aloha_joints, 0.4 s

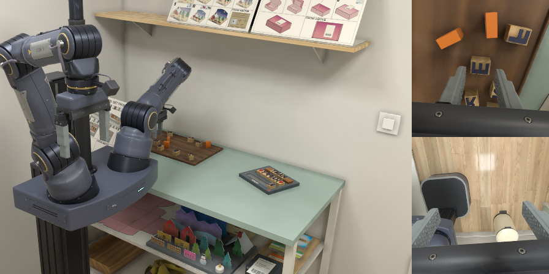R joints 12 6 3 65 -21 105 -15, 387 -402 501, 0 0 -100, 0 -100 0, 110. L joints 98 50 -40 69 48 59 -142, -194 670 60, 0 0 -100, 5 -100 0, 38. Torso joints 580. Base. Camera 1079 -1089 892, -46 81 -36, 86 51 5
[1.716, 0.871, -0.691, 1.210, 0.842, 1.022, -2.480, 0.34, 0.203, 0.108, 0.046, 1.128, -0.362, 1.832, -0.265, 1.00, 0.580, 0.000, 0.000, 0.000]

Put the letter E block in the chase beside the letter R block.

[1.726, 0.924, -0.665, 1.194, 0.861, 0.982, -2.475, 0.34, 0.203, 0.108, 0.046, 1.128, -0.362, 1.832, -0.265, 1.00, 0.580, 0.000, 0.000, 0.000]
